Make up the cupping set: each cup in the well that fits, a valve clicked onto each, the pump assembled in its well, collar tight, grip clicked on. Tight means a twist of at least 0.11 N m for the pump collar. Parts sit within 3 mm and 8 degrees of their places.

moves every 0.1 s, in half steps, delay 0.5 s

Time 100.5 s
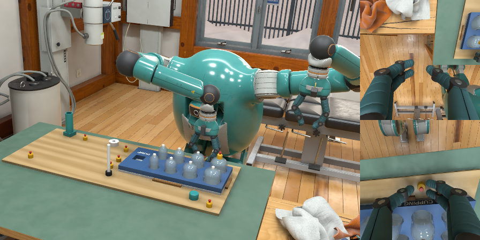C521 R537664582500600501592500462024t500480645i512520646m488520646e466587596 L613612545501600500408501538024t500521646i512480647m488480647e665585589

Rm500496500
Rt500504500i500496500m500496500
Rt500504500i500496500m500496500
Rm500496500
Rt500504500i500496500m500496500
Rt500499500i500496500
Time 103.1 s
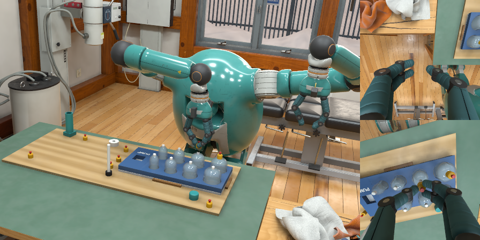C521 R529642565505600498586495450006t500489644i512513646m488510646e461579601 L613612545501600500408501538024t500521646i512480647m488480647e665585589

R500520500
R500516500
R500510500
R500506500
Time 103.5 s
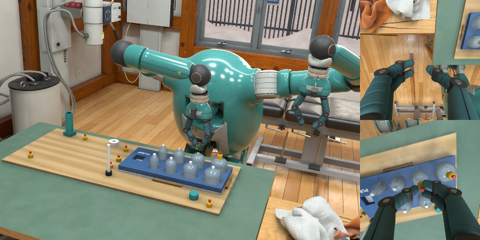C521 R529644565506600497586493450006t500489644i512513646m488510646e460579601 L613612545501600500408501538024t500521646i512480647m488480647e665585589

hold
hold
R500506500t500514494i500486494m500490496
R500514500t500521489i500481491m500484493
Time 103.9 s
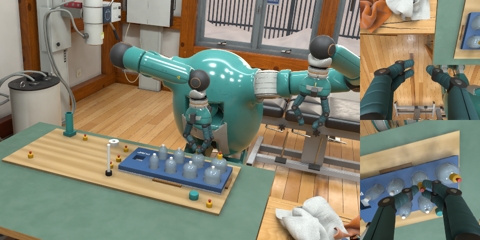C521 R529648565506600497586493450006t500489644i512513646m488510646e460581600 L613612545501600500408501538024t500521646i512480647m488480647e665585589

R500524500i500481491
R500532500
R500530500502500500500t500522488i500482492m500484492
Rt500523487m500483492
R500514500i500481492
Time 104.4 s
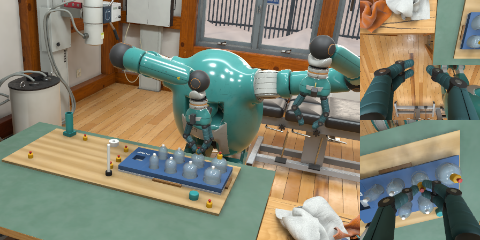C521 R529648565507600497586493450005t500489644i512512646m488509645e460581600 L613612546501600500408501538024t500521646i512480647m488480647e665585589

R500502500
R500490500
R502482500
R502484500
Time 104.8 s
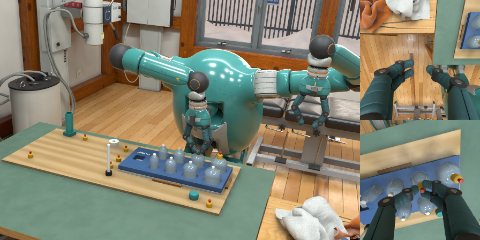C521 R529649565508600496586492450004t500490643i512512645m488508645e459582600 L613612546501600500408501538024t500521646i512480647m488480647e665585589

hold
hold
hold
R500508500
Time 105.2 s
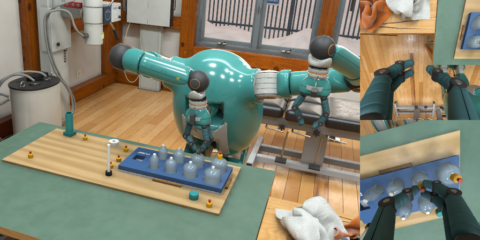C521 R529647565507600497586492450003t500490643i512513646m488509645e459581600 L613612545501600500408501538024t500521646i512480647m488480647e665585589

R500518500
hold
R500504500
hold
R500502500
Rt500517492i500484493m500487494
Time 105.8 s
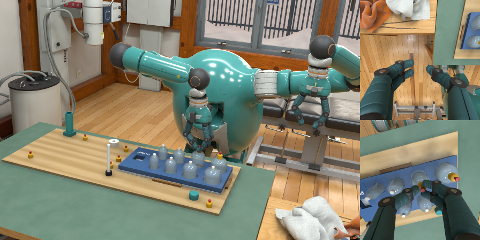C521 R529647565507600497586493450003t500490643i512513646m488509645e460582600 L613612545501600500408501538024t500521646i512480647m488480647e665585589

Rt500506498i500494498m500495498
Rt500499500i500501500m500501500
Rt500498499i500502500m500502500
Rt500498499i500503500m500503500
Rt500497500i500504500m500504500
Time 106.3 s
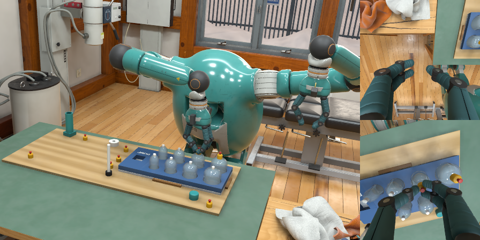C521 R529648565507600497586492450003t500490643i512513646m488509645e459582600 L613612545501600500408501538024t500521646i512480647m488480647e665585589

Rt500493501i500506500m500509501
Ri500506500m500510501
Rt500495502i500503501m500506501
Rt500497501
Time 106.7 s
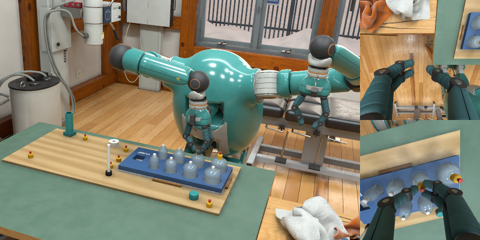C521 R529648565507600497586492450008t500487644i512515646m488511645e459582600 L613612545501600500408501538024t500521646i512480647m488480647e665585589

R498496500i500499500
R492478503500504500500i500499500e495480509
R481458509500508500500
R453458522500516500500
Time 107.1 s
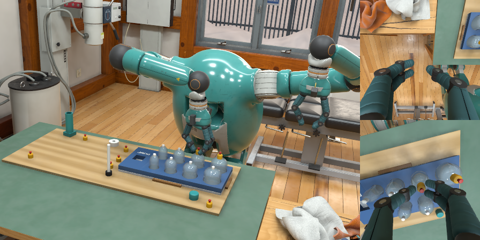C521 R529649565507600497586493450021t500481644i512520646m488519646e459582600 L613612545501600500408501538024t500521646i512480647m488480647e665585589

R426470534502524502500
R409488541504530501500
R406504544504534501500e420490559
R404518546504534501500e425496563
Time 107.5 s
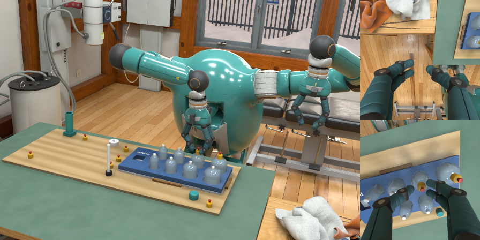C521 R529647565507600497586493449024t500479645i512520647m488520646e459580601 L613612545501600500408501538024t500521646i512480647m488480647e665585589

R406522545502532502500e428502566
R404526546504532501500
R406528544505532503500
R408532543503532504500
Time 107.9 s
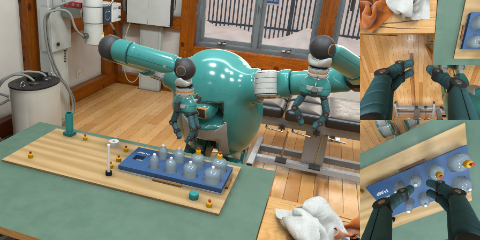C521 R515640572506600497576493435024t500479645i512520647m488520646e446576609 L613612545501600500408501538024t500521646i512480647m488480647e665585589

R410534543503532504500
R410538543503532504500e456516576
R417540538503528504500e463514571
R440536528502520502500
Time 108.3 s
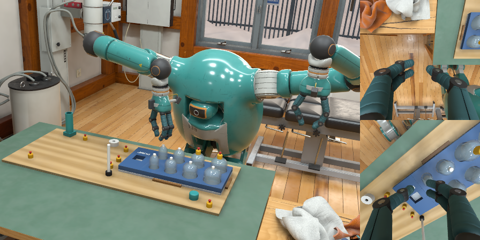C521 R494645582505600498558496418024t500479645i512520647m488520646e430577624 L613612545501600500408501538024t500521646i512480647m488480647e665585589

R464532518502512502500
R485520506
R496506501
hold
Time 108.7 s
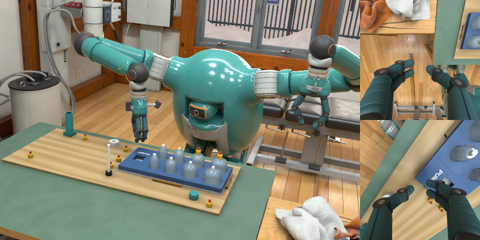C521 R472653592502600499533498406024t500479645i512520647m488520646e417582645 L613612545501600500408501538024t500521646i512480647m488480647e665585589

hold
R500514500
R500526502500502500500
R500528502
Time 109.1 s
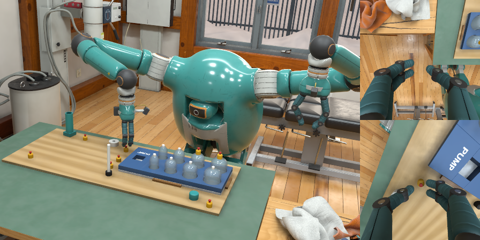C521 R465659596501600500526500403024t500479645i512520647m488520646e415584649 L613612545501600500408501538024t500521646i512480647m488480647e665585589

R500522500
R500512500
R500504500
hold
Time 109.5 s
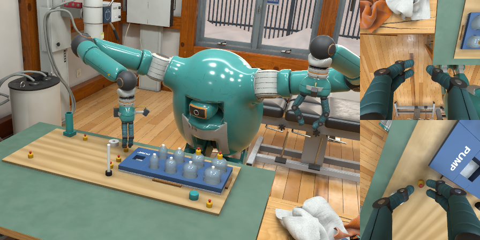C521 R465662596501600500525500403024t500479645i512520647m488520646e414585648 L613612545501600500408501538024t500521646i512480647m488480647e665585589

hold
Rt500504500i500495500m500495500
hold
Rt500504500i500495500m500495500
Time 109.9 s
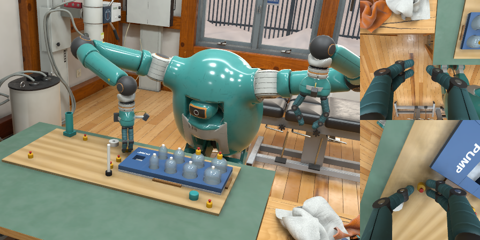C521 R465665596501600500525500403024t500479645i512520647m488520646e414586647 L613612545501600500408501538024t500521646i512480647m488480647e665585589

Rt500504500i500495500m500495500
Rt500504500i500495500m500495500
Rt500504500i500495500m500495500
Rt500499500i500499500m500499500
Rt500503498i500497498m500498498
Rt500508496i500494497m500495497
